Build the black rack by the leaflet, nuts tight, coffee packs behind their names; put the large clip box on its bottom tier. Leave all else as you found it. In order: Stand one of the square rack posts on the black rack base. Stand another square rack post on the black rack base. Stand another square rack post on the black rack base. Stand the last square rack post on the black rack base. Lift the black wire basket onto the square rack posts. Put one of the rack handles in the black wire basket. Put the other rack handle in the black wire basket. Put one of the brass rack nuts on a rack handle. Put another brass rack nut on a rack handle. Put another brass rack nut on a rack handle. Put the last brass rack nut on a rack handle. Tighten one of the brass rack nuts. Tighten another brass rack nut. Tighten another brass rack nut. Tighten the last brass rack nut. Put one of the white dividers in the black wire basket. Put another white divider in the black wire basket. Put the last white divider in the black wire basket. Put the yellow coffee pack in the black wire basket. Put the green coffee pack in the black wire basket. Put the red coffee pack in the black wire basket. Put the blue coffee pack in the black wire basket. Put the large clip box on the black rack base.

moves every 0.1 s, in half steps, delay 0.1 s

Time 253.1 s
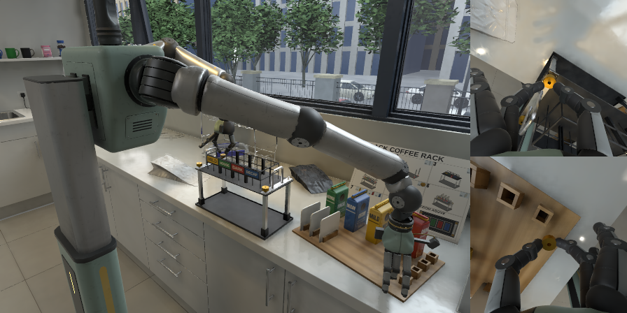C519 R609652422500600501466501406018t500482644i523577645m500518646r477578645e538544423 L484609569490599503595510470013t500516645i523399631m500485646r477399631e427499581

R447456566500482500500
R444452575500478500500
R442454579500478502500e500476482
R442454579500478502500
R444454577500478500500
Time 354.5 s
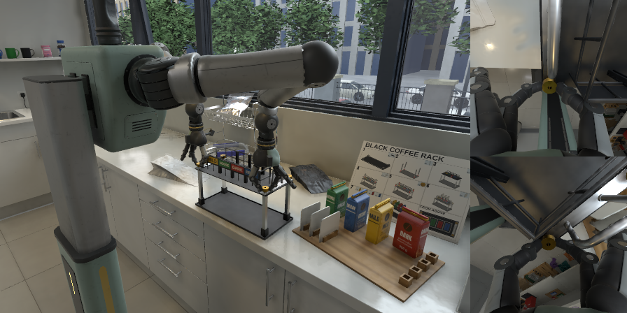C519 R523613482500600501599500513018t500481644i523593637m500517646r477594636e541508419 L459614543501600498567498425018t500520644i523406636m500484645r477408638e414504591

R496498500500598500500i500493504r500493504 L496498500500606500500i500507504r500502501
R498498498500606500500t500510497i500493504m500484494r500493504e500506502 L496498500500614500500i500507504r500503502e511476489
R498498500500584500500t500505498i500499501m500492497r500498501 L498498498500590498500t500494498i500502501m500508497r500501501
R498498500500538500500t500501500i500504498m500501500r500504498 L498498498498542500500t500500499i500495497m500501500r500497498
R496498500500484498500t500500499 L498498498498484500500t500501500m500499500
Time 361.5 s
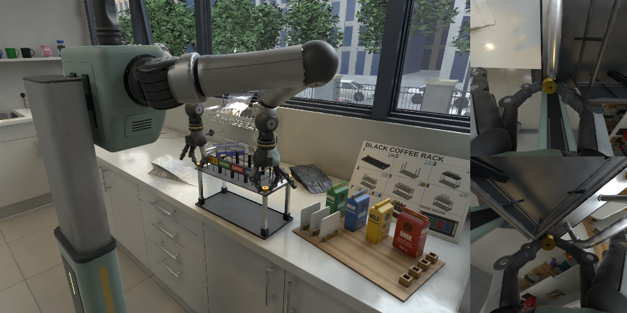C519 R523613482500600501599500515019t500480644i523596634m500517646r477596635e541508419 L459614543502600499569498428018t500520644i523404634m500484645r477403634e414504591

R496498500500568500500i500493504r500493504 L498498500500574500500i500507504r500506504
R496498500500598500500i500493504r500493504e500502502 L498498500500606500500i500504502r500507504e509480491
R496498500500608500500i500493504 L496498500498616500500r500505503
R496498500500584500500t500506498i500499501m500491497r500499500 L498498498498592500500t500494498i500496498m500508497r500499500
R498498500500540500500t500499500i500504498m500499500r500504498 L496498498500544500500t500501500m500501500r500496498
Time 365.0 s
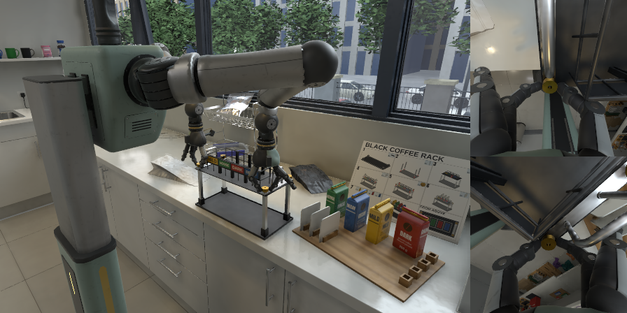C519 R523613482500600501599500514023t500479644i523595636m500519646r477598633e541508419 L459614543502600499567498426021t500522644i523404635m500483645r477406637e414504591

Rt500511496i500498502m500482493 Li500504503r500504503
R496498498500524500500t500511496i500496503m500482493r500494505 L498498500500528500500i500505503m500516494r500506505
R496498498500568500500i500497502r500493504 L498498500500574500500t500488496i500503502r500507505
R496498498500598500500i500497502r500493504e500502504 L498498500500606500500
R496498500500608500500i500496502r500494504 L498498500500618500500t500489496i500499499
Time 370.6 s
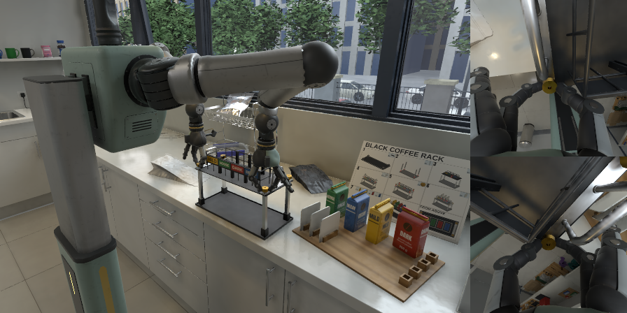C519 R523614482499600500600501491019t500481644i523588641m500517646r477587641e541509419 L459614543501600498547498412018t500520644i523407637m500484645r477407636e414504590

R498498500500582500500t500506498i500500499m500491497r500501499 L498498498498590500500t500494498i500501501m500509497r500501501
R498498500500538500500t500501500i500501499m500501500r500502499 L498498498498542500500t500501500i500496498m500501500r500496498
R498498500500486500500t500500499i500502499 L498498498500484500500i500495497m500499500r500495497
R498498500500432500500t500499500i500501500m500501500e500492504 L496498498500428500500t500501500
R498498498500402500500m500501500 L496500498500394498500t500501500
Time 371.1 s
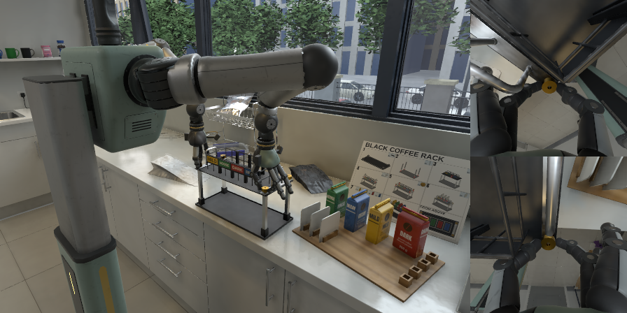C519 R523613483500600500583500444021t500480644i523587641m500519646r477585642e541510419 L459614543500600498495498400021t500521644i523408638m500483646r477407637e415500589

R496498498500392500500t500499500 L496500500502382500500t500501500m500500499e491520511
R496498500500416500500t500499501i500515488r500515488 L498498500502408500500t500497499i500491493m500505498r500491493
R498498500500460500500t500504499i500513490m500492498r500514489 L498500500500456500500t500491498i500497497m500512496r500497497
Rt500509497i500506495m500485495r500509493 Lt500487496i500503502m500518494r500502501
Rt500512496i500495504m500481493r500501500 Lr500506505
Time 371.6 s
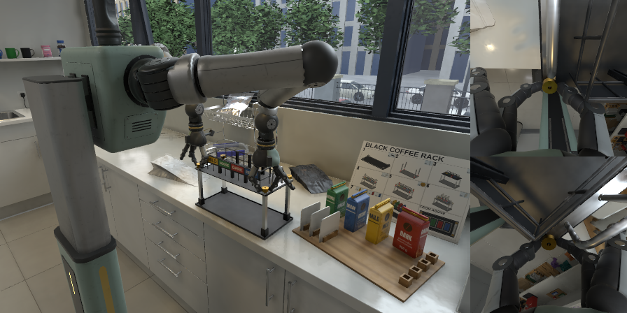C519 R523613482500600500599500514024t500478644i523593637m500520646r477592638e541508419 L459614543502600499568498426021t500522644i523403634m500483645r477403634e414505591

Rt500508497i500494505m500485495r500496503 Li500507504r500507505
Rt500509497i500493505m500484494r500495503 Li500507504r500507504
R496498498500524500500i500493504r500494504 L498498500500526500500i500507504r500506504
R496498498500568500500i500494504r500494504e500500504 L498498500500574500500i500506504r500507504
R496498500500598498500i500493504m500483494r500493504 L498498500500606500500i500506503r500507504
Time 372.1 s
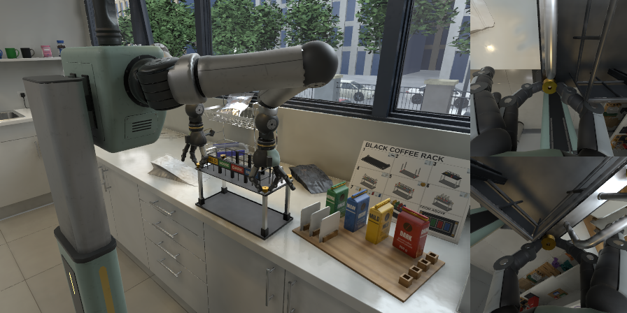C519 R523614482499600500600501507019t500481644i523590639m500517646r477591638e541509419 L459614543501600498562498422018t500520644i523413640m500485645r477412640e414504591

R496498500500608498500t500510496i500493504m500482493 L498498498500616500500i500506503m500517493r500505503e511476489
R496498500502584500500t500505498i500498501m500491497r500499501 L496498498498590500500t500494498i500502501m500508497r500499500
R498498500502538500500t500501500i500504498m500501500r500504498 L496498498498542500500t500501500i500496498m500501500r500496498
R498498500500484500500t500499500 L496498498500484500500m500499500
R498498500500432500500m500501500e499492510 L496500498500428498500t500501500
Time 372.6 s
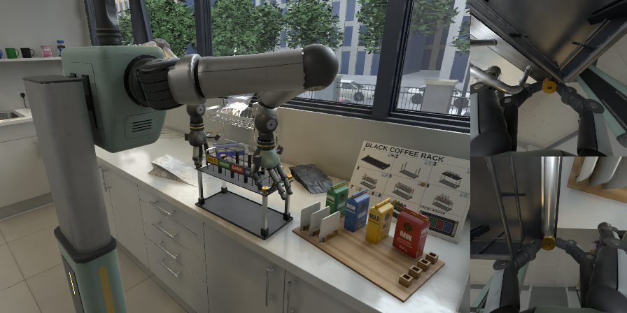C519 R523614482500600501579500438020t500480644i523584642m500517646r477587641e541510419 L459614543500600498488498401019t500520644i523418643m500483646r477415643e416500589

R498498500500402500500t500499500m500501500 L496500498500394498500t500501500m500500499
R496498498500394500500t500499500m500501500r500501499 L496500500502384500500t500502500m500500499e497520506
R498498498500416500500t500501500i500514489m500498500r500514489 L498498500502408500500t500497499i500484489m500505499r500485489
R498498498500460500500t500506499i500511492m500489497r500510492 L498500500500456500500t500491498i500489493m500512497r500490493
Rt500511497i500504497m500482494r500502498 Lt500487496i500498499m500518494r500498498
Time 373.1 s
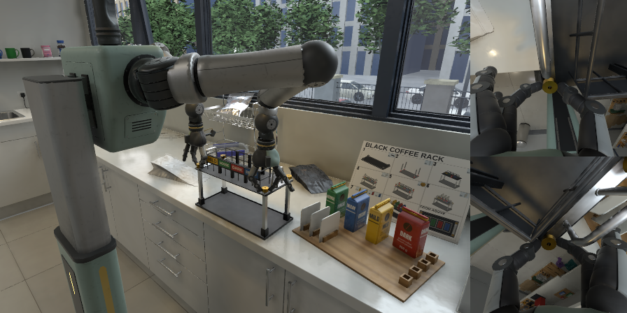C519 R523613482500600501599500511024t500479644i523590639m500520646r477591638e541508419 L459614543502600499565498424022t500523644i523412639m500483645r477412640e414504591

R496498500t500511496i500495504m500482493r500494505 L498498500i500507504r500505504
R496498500500526500500t500511496m500482493 L498498500500528500500t500488496m500517493r500507504
R496498500500568500500i500493505m500482493r500493504 L498498500500574500500i500507504r500507504
R496498500500598500500i500496503r500496503e500504504 L498498500500608500500i500506504r500505503e509478491
R496498500500606498500 L498498500498616500500r500507504
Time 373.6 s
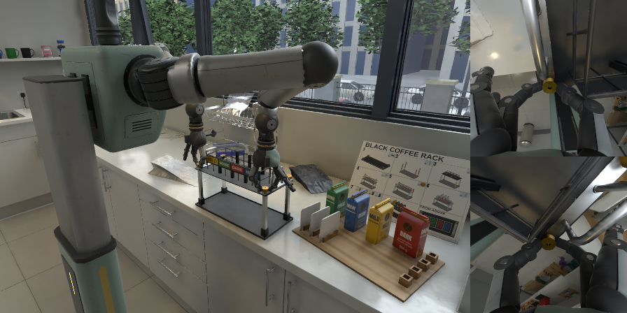C519 R523614482500600501600501491018t500481644i523592638m500517646r477592638e541509419 L459614543501600498548498412018t500520644i523412639m500485645r477412640e414504590

R498498500500584498500t500505498i500501500m500491497r500502498 L498498498498592500500t500494498i500501500m500509497r500502501
R498498500500540500500t500501500i500502499m500501500r500504497 L496498498500542500500t500501500i500497498m500501500r500498499
R498498500500486500500t500499500r500503498 L496498498500482498500m500499500
R498498500500432500500m500501500 L496498498500428498500t500501500
R498498500500402500500t500499500m500501500e499490506 L496500498500394500500t500501500e493518509
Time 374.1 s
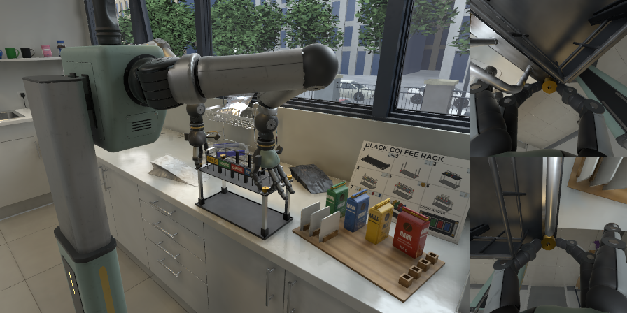C519 R523614482500600500583500444021t500480644i523591639m500518646r477588641e541510419 L459614543500600498495498400021t500521644i523413640m500483646r477413641e415500589

R498498498500396500500t500499500 L496500500500386500500t500502500m500500499
R498498498500416500500t500503499i500510492m500494498r500511491 L498498500502408500500t500497499i500486490m500505498r500486490
R496498498500460500500t500508498i500507495m500486496r500508494 L498500500500456500500t500491498i500491495m500512496r500491494
R496498498500490500500t500512496i500502498m500481493r500503498 Lt500487496i500500501m500518494r500499499
Ri500495504r500496503 L498498500i500507505
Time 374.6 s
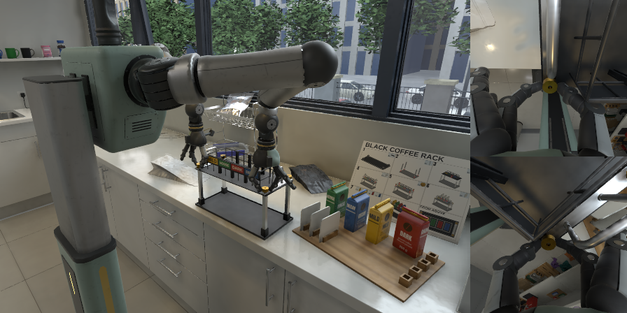C519 R523614482500600501599500514020t500480644i523598634m500518646r477596635e541508419 L459614543501600498568498427020t500521644i523403634m500484645r477404635e414505591

R496498500500524500500t500511496i500494505m500482493r500494505 L498498500500526500500i500506505r500506504
R496498500500568500500i500493505r500494504e501498506 L498498500500574500500i500505503r500507504
R498498498500598500500r500496503 L498498500500606500500t500489496i500506504r500507504
R498498498500606500500r500497502 L498500498500614500500i500505503r500507504e509474491
R498498500500584500500t500506498i500501500m500491497r500502499 L496498498498590500500t500494498i500501500m500508497r500501501
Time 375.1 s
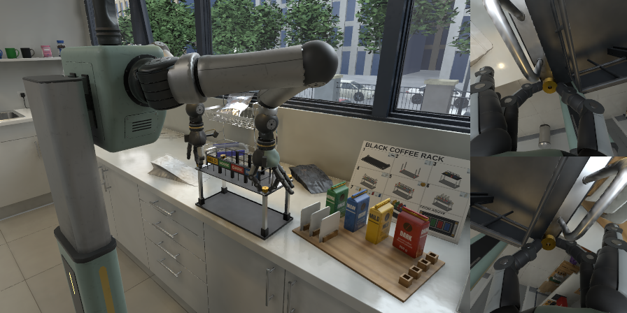C519 R523614482500600501596500472018t500481644i523590639m500517646r477589640e541509419 L459614543501600498528498404018t500520644i523412640m500485645r477413640e415502590

R498498500500540498500t500501500i500503498m500501500r500503498 L496498498498544500500t500501500i500496498m500501500r500495497
R498498500500484498500t500499500 L496498498500484500500m500499500r500495497
R496498500500432500500m500501500 L496498498502426498500t500501500
R496498498500402500500t500499500m500501500e500492502 L496500498500394498500t500501500m500500499
R498498498500394500500t500499500 L498500500500384500500t500501500m500500499
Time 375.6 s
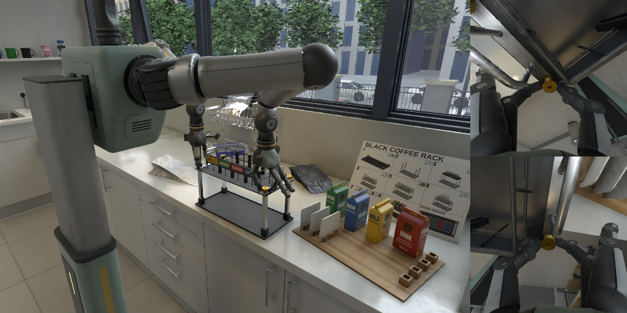C519 R523614483500600500591500458022t500480644i523590640m500519646r477591639e541510419 L459614543501600498512498401022t500522644i523409639m500482646r477411639e415501589

R498498500500418500500t500499500m500501500 L498500500500410500500t500502500m500499500
R498498500500460500500 L498500500500456500500m500499500
Lt500501500
Ri500504497m500501500r500502499 Li500496497m500497500r500495497
Rt500499500i500508494r500506495 Li500494495m500497501r500491494
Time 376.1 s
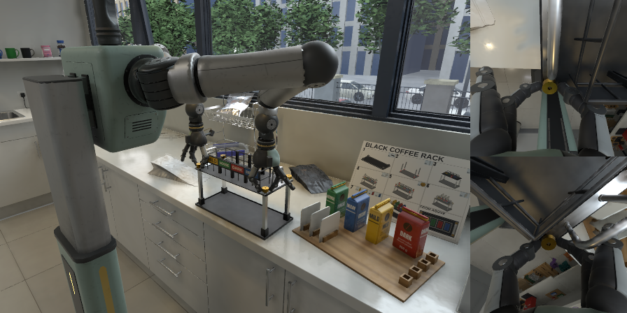C519 R523614482500600501599500515024t500478644i523589640m500520646r477591638e541509419 L459614543502600498569498428024t500524644i523410639m500482645r477410639e414505591

R496498500500500500500t500502500i500513489m500498500r500511491 Lt500498500i500488490m500501501r500488491
Ri500512490m500496499 Lt500496500
Rt500500501m500500501 Li500493494
Rt500500501m500499500 Lt500499500m500502499
Rt500505499i500503497m500492498r500500499 Lt500496499i500502502m500508498r500501501
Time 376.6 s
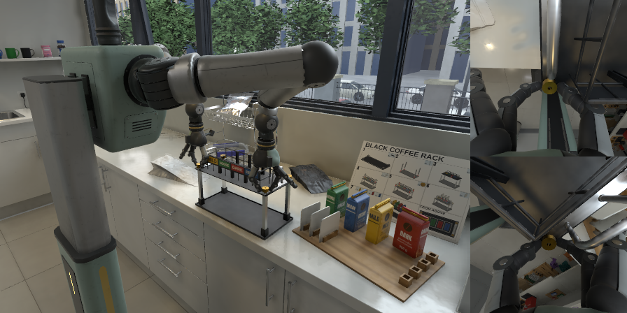C519 R523614483500600501599500515023t500479645i523598634m500520646r477601631e541509419 L459614543502600498569498427022t500522645i523398630m500482646r477398630e414505591

Rt500511496i500499500m500483494r500496503 Lt500491497i500506505m500514494r500504504
Rt500513495i500496503m500480492r500493506 Lt500488496m500517493r500508506
Rt500511496i500495503m500482493r500494505 L496498500i500506505r500508506
R496498498500524500500t500510497i500497502m500484494r500495503 L496498500500526500500t500488496i500506505m500517494r500506505
R496498498500568500500t500509497i500498501m500485495r500496503e500500504 L496498500500574500500i500507505r500507504e505482493
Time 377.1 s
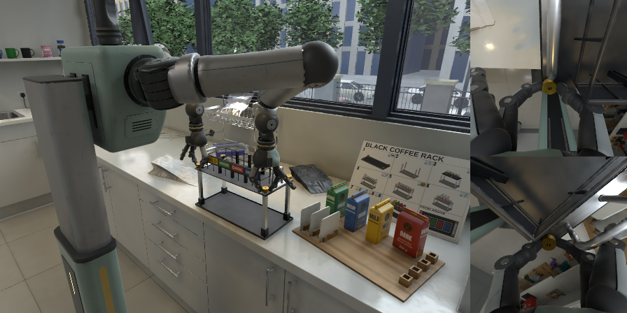C519 R523614483500600501599500515018t500482644i523593637m500517646r477594636e541509419 L459614543502600498569498427018t500520644i523403634m500484645r477404634e413505591

R496498498500598500500m500486495r500497502 L496498500500606500500i500507505m500516494r500507504
R498498498500608500500t500508497i500502499m500487495r500495503 L496498498500616500500r500506504
R498498498500584500500t500504499i500503499m500493498r500498501 L498498498500590500500t500494498i500499500m500508497r500499500
R498498500500540498500t500501500i500502499m500499500r500502499 L496500498500542500500t500501500i500496498m500501500r500496498
R498498500500484498500t500500499m500501500 L496498498498484500500m500499500e496498502
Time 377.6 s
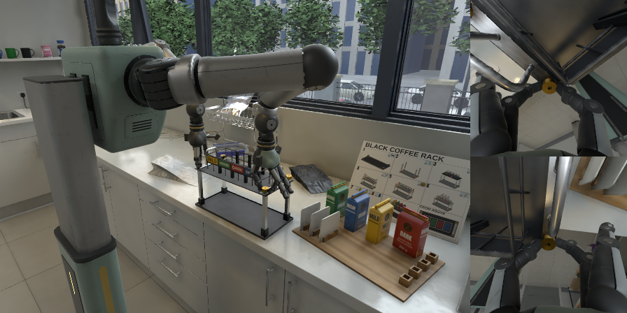C519 R523614482500600501581501441019t500481645i523587641m500517646r477587641e541510418 L459614543500600498492498400018t500520644i523410639m500484646r477412640e416501589

R496498500500432500500t500500499i500499501m500501500e501490506 L496498498500428498500t500501500
R496498500500402500500t500499500i500499500m500501500 L496500500500394498500t500501500m500500499
R498498500500392500500t500499500i500501499m500501500 L498500500500384500500t500502500m500500499r500499499
R498498500500416500500t500503499i500515489m500493498r500511491 L498500500500408500500t500496499i500491493m500507498r500490492
R498498500500462500500t500509497i500510493m500485495r500508494 L498498500502456500500t500491498i500497497m500513496r500495496
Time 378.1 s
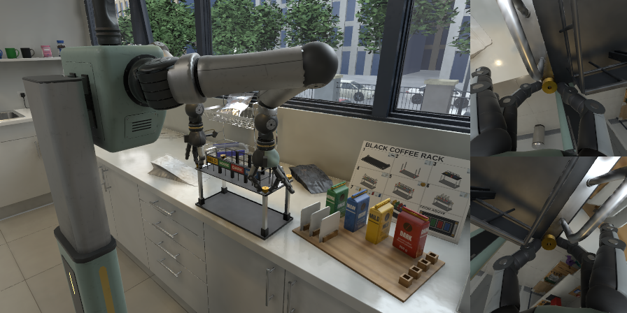C519 R523614482500600501599500488023t500479644i523586642m500520647r477591639e541509419 L459614543501600498544497410022t500522645i523407637m500482646r477409638e414504590

Rt500513496i500503498m500480493r500503498 Lt500487496i500501501m500519493r500502501
R496498498m500482493r500495504 L498498498i500506505
R496498498500524500500i500496503m500482493r500493505 L498498498500528500500t500488496i500507505m500518493r500507505
R496498498500568500500i500498501m500483493r500494505e500498504 L498498500498574500500t500489496r500507504
R496498498500598500500t500509497i500498501m500484494r500496503 L498498500498606500500i500504503m500517493r500507504e507480491
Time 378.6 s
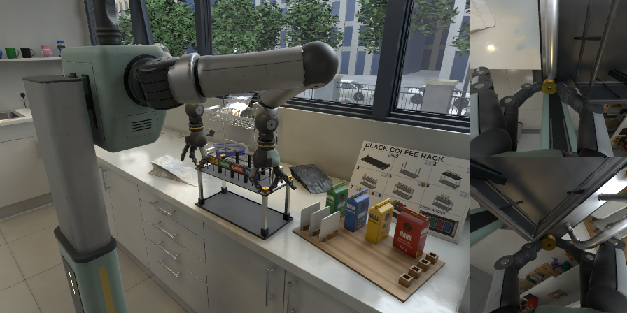C519 R523614483500600501600500508018t500482644i523591639m500517646r477594636e541509419 L459614543501600499563498422018t500520644i523407637m500485646r477408638e414505591

R496498498500608500500m500485495r500495503 L496498498500618500500i500505503m500516494r500507504
R498498498500584500500t500504499i500502499m500492498r500498501 L496498498500592500500t500495498i500502501m500508497r500501501
R498498498500542500500t500501500m500499500r500501499 L496498498498544500500t500501500i500499499m500501500r500496498
R496498498500486500500t500500499i500505497m500501500 L496498498498484500500m500499500
R496498500500432500500t500500499r500503498 L496498498500428498500t500501500e494512505
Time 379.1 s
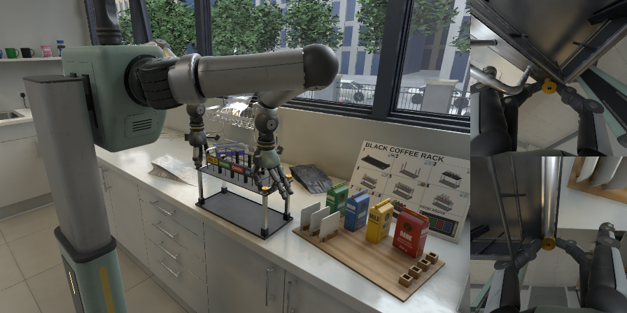C519 R523614482500600501579501438019t500480645i523587641m500517646r477589640e541510419 L459614543500600498488498401019t500521644i523413641m500484646r477414641e416500589

R498498500500402498500t500499499m500501499 L496500498502396498500t500501500
R498498500500394498500t500499500m500501500e501488508 L496500500502386500500t500501500m500500499
R498498500500418500500t500504499i500512490m500493498r500510492 L498498500500410500500t500496499i500488491m500506498r500488491
R498498500500460500500t500509498i500509493m500485496r500505496 L498498500500456500500t500491498i500493495m500513496r500493495
Rt500512496i500504497m500480492r500498501 Lt500487496i500501500m500518493r500501500
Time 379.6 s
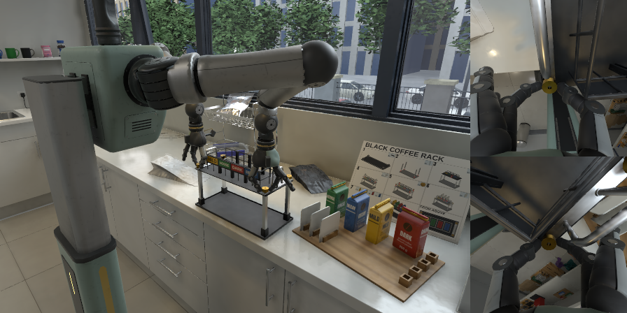C519 R523614482500600501599500511023t500479644i523591638m500519646r477593637e541508419 L459614543501600499565498424022t500522644i523408638m500483646r477409638e414505591

Ri500498502m500482493 Li500505504r500507505
R496498498500526500500t500511496i500495503m500482493r500493505 L498498500500526498500t500488496i500507505m500517493
R496498498500568500500i500495504r500493504 L498498500500574498500i500507504r500507504
R496498500500598500500i500495503r500493504e500504502 L498498500500606500500i500505503r500507504e509478491
R496498500500608500500i500494504r500493504 L498498500500616502500t500489496i500505503r500507504
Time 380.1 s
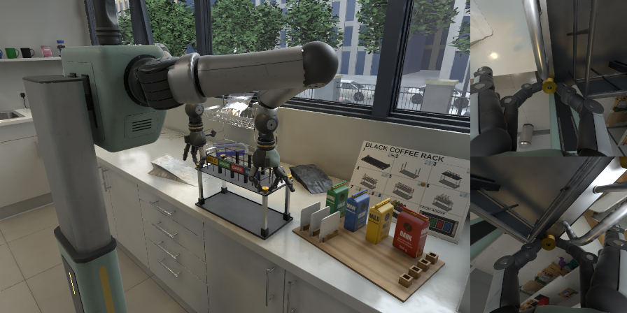C519 R523614482500600501600500491018t500481644i523591638m500517646r477590639e541509419 L459614543502600498548498412018t500520644i523410639m500484645r477411639e414504591

R496498500500584500500t500505498i500498501m500491497r500499501 L498498498498592500500t500494498i500500501m500509497r500501501
R498498498500538500500t500501500i500503498m500499500r500504498 L498498498498542500500t500501500i500498499m500501500r500496498
R498496500500484500500t500499500m500501500 L496498498500482500500m500499500
R498498500500432500500i500503498e500494504 L496498498500428500500t500501500
R498498500500402500500t500499500m500501500 L496500498500394498500t500501500
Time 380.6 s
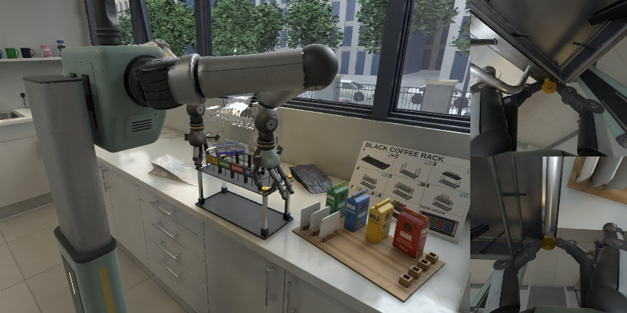C519 R523614482500600500580500440020t500480644i523589640m500518646r477587641e541510419 L459614543500600498490498401020t500521645i523412641m500483646r477414641e415501589

R496498498500394500500m500501500 L496500500502384500500t500501500m500500499e497520506
R496498498500420500500t500503499i500510492m500494498r500512491 L498498500502412500500t500496499i500487490m500505499r500487490
R498498500500460500500t500508497i500505496m500486495r500507495 L498500500500456500500t500491497i500493494m500512496r500492494
Rt500512496i500499501m500480492r500499500 Lt500487496i500499499m500518494r500500499
Ri500493505r500493505 Li500507505r500507504
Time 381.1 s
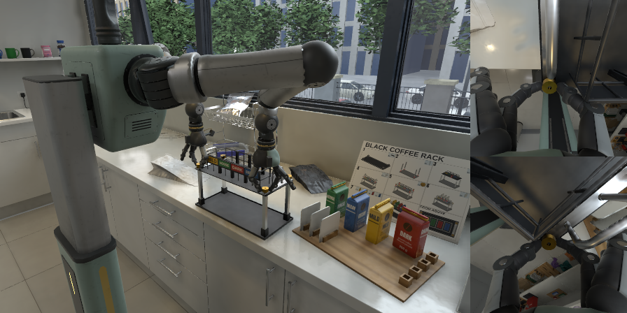C519 R523614482500600500599500513022t500480644i523595636m500519646r477594636e541508419 L459614543502600499567498426021t500521644i523406636m500483645r477407636e414505591

R496498500500526500500 L498498500500528498500
R496498500500568500500i500493504r500493504 L498498500500574498500t500488496i500507504r500505503
R496498500502598498500i500493504r500493504e500502502 L498498500500606500500i500507504m500517493r500504503e511478489
R496498500502608498500i500493504r500493504 L496498498500616500500t500489496i500507504r500504503
R498498500500584500500t500505498i500499501m500491497r500499501 L496498498500590500500t500494498i500501501m500509497r500501501
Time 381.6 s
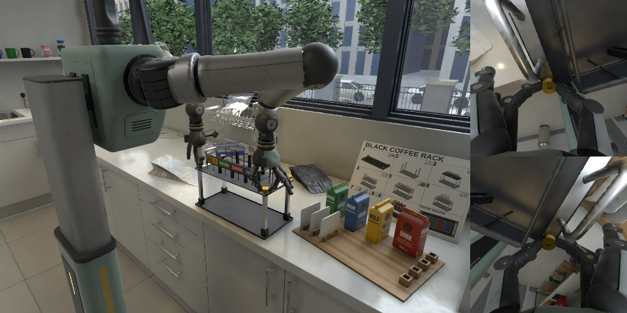C519 R523614482500600501596500471018t500481644i523587640m500517645r477586641e541509419 L459614543501600498528498404018t500520644i523413641m500484645r477412639e415502590

R498498500500540500500t500501500i500504498m500500501r500504498 L496498498500544500500t500501500i500496498m500501500r500498498
R498496500500484500500t500499500m500501500 L496500498500484500500m500499500r500497498
R498498500500432500500m500501500 L496500500500426500500t500501500
R498498500500402500500t500499499m500501499e501490508 L498500500500394500500t500501500m500500499e491520509
R496498498500392500500t500499500 L498498500500384498500t500501500m500500499
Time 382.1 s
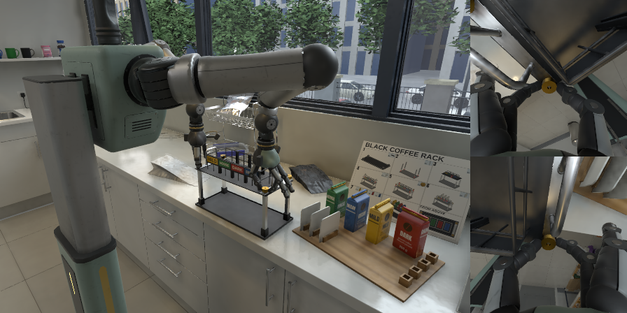C519 R523614483500600501591500458022t500480644i523589640m500519646r477588640e541510419 L459614543501600498512498401022t500521644i523412640m500482646r477411639e415502589

R496498498500416500500m500501500 L498498498500408498500t500502500m500499500
R498498498500460500500 L496500500500456500500
hold
Ri500501499r500501499 Li500493495m500497500r500494496
Rt500499500i500507495m500501500r500508495 L498498498500500500500i500490493r500491494
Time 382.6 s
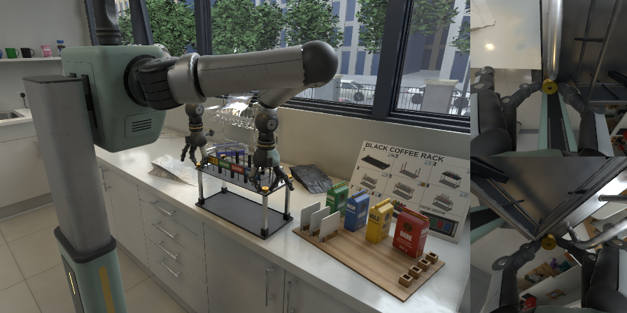C519 R523614482500600501599500515024t500479644i523589640m500520646r477588640e541508419 L459614543502600498569498427024t500523645i523411640m500481646r477411639e413505591

Rt500498501i500510493r500511492 Li500489492m500497500r500489493
Ri500511492m500502501r500511492 Li500492494m500498501r500492494
Rt500502501i500508493m500498501r500507494 Lt500497500i500495495m500502501r500494496
Rt500501500m500498500 Lt500496501i500497497m500503501
Rt500506498i500501499m500490497r500502498 Lt500499500m500501500
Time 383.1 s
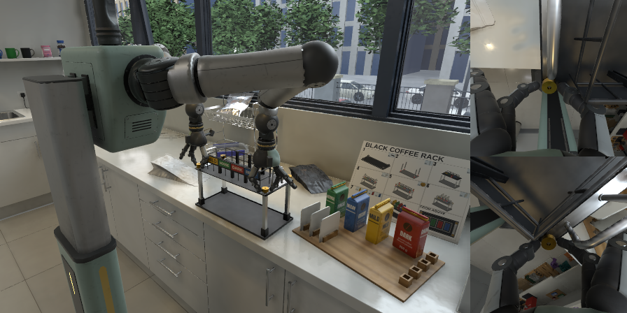C519 R523614482500600501599500515027t500477645i523599632m500522646r477598634e541508419 L459614543502600498569498427028t500524645i523400631m500478646r477400631e414505591

Rt500502500i500503497m500498500r500503497 Lt500496499i500498498m500507498r500501501
Rt500503499m500495499r500502498 Lt500491497i500501501m500513495r500504503
R496498500t500507498i500501499m500489496r500500499 Lt500487495i500504503m500520492r500506505
Rt500512496i500497502m500481492r500497503 Li500506505m500517493r500507506
Ri500495504r500494505 L496498500t500488496i500507505r500506505
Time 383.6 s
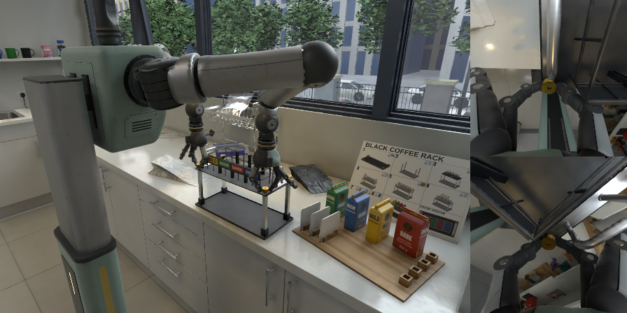C519 R523614482499600501599500514021t500480644i523599633m500518646r477599632e541508419 L459614543502600498569498427019t500520644i523402633m500483646r477400632e414505591

R496498500500524500500i500495504m500482493r500494504 L496498500500526500500i500507505r500506505
R496498500500566500500t500511496i500497502r500494504 L496498500500574500500r500506504e504484496
R496498500500596498500i500498502r500496503e502502502 L496498500500606500500i500505503
R496498500500606498500r500494504 L496498500500614500500
R496498500500584500500t500505498m500491497r500498502 L496498498498592500500t500494498i500501501m500509497
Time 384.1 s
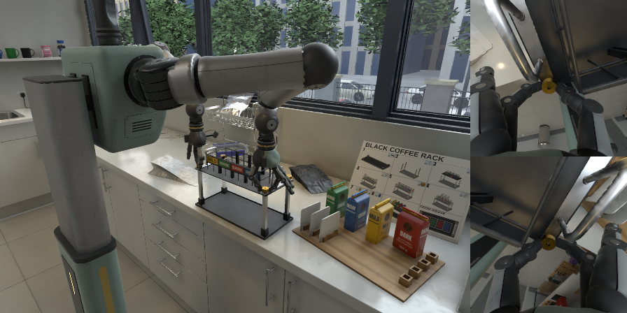C519 R523614482500600501596500472018t500481644i523591639m500517646r477591639e541509419 L459614543501600498528498404018t500519644i523411640m500484645r477410639e415502590

R498498500500540500500t500501500i500501500m500499500r500501499 L496498498498542500500t500501500i500497498m500501500r500498499
R498498498500486500500t500499500m500501500 L496498498500482500500m500499500
R498498500500432500500e501492506 L496500500500426500500t500501500i500499499e496510504
R498498500500402500500t500499500m500501500 L496500500500396498500t500501500
R496498500500394500500m500501500 L498498500502386498500t500501500i500498499m500500499
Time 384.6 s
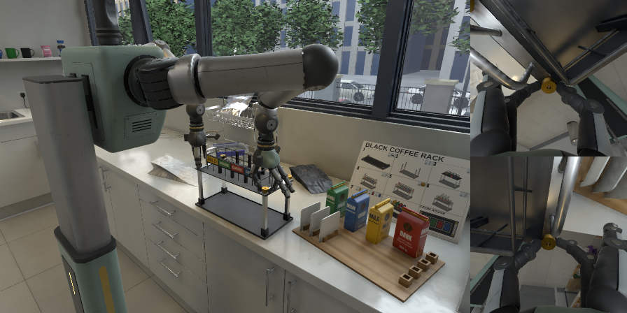C519 R523614482500600501591500458021t500480645i523590639m500519646r477590639e541510419 L459614543500600497513497401022t500521644i523413642m500481646r477408638e415501589

R496500498500416500500t500504499i500511491m500494498r500511492 L498498500502408500500t500496499i500484488m500505499r500490491
R498498498500460500500t500509497i500506496m500486495r500506496 L498500500500456500500t500491497i500487490m500512496r500492494
R498498498500490500500t500513496i500499501m500480493r500499500 L498500500500490500500t500487496i500493495m500518494r500497498
Rt500511496i500494505r500495504 Li500503502r500503502
R496498500500526500500t500511496r500495504e501494506 L498498500500526500500t500488496i500506505r500506504
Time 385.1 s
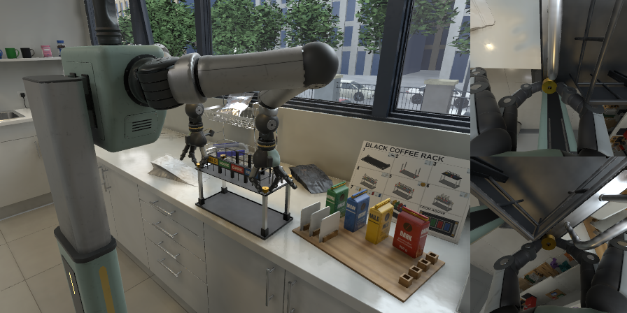C519 R523614482499600501599500515019t500481644i523598633m500518646r477598634e541509419 L459614543502600498569498427019t500520644i523403634m500484645r477403634e414505591

R496498500500568500500i500496503r500493504 L498498500500574500500i500506505r500506504
R496498500500598498500r500496503 L498498500500608500500i500507504r500507504e509480491
R498498500500608498500i500498501r500497502 L498498500498616500500i500504502r500507504
R498498500500582500500t500505498i500499500m500491497r500501499 L498498498498588500500t500494498i500499500m500508497r500502501
R498498498500538500500t500501500i500501499m500501500r500502499 L496498498500542500500t500501500i500494496m500501500r500496498
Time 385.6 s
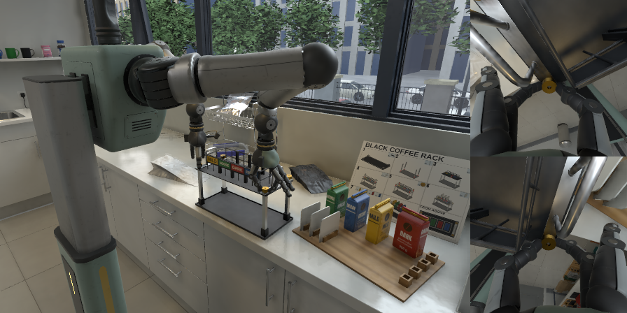C519 R523614482500600500592500461018t500481644i523590639m500517646r477589640e541510419 L459614543500600498516498401018t500519644i523412640m500484645r477411640e415501589

R498498498500486500500t500499500i500502499 L496498498500484500500m500499500
R498498500500432500500i500502499m500501500e500492504 L496500498500426498500t500501500i500496497e494510505
R498498500500402500500t500499500m500501500 L496500498500394498500t500501500
R496496500500394500500m500501500 L496498500500384500500t500501500m500500499
R496498498500416500500t500504499i500511491m500494499r500510491 L498498500502408500500t500496499i500491492m500505499r500490492
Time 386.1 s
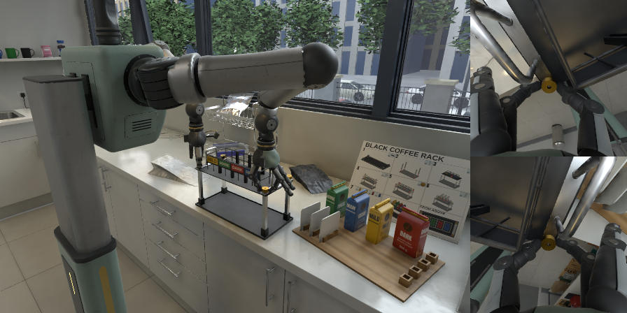C519 R523614483500600500597500477023t500479645i523591639m500519646r477591638e541509419 L459614543501600498533497406022t500521645i523408638m500482646r477408638e414502590

R498498500500460500500t500509498i500509493m500486496r500508494e500492504 L498500500502458500500t500491497i500496497m500512496r500494495
Rt500513496i500505496m500480493r500502499 Lt500487496i500502501m500518494r500498499
Rt500511496i500498502m500482493r500493505 Li500507505r500505504
R496498500500526500500t500512496i500495503r500494505 L498498500500526500500t500488496r500506505
R496498500500568500500t500510496i500496503m500485494r500493505 L498498500500574500500i500507504r500507505
